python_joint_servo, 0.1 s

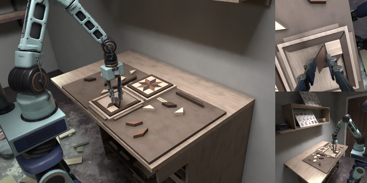R joints -31 27 -33 127 28 33 68, 404 13 81, -1 0 -100, -100 2 1, 30. Torso joints 439. Base. Camera -132 -950 736, 49 71 -50, 78 -61 -10
arm.servo_j([-0.542, 0.479, -0.578, 2.221, 0.483, 0.569, 1.186])
arm.gripper.move(0.030)
torso.move(0.439)
base.move(0.000, 0.000, 0.000)

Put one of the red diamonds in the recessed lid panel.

arm.servo_j([-0.538, 0.484, -0.574, 2.222, 0.487, 0.564, 1.182])
arm.gripper.move(0.022)
